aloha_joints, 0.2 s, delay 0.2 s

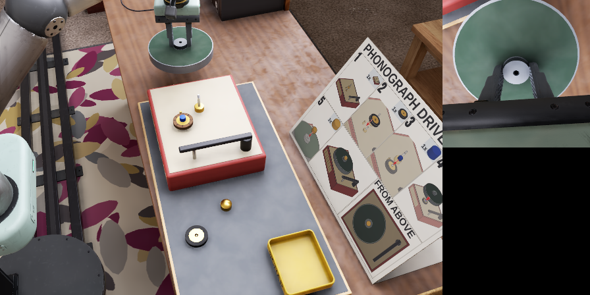R joints -7 40 34 71 -22 75 -35, 588 273 923, 0 0 -100, -97 26 0, 36. Torso joints 386. Base. Camera 433 -662 1628, 17 61 -78, 96 -28 0
[-0.125, 0.705, 0.587, 1.237, -0.381, 1.310, -0.614, 0.33, 0.386, 0.000, 0.000, 0.000]

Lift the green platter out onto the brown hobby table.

[-0.175, 0.803, 0.587, 1.263, -0.441, 1.201, -0.536, 0.24, 0.386, 0.000, 0.000, 0.000]
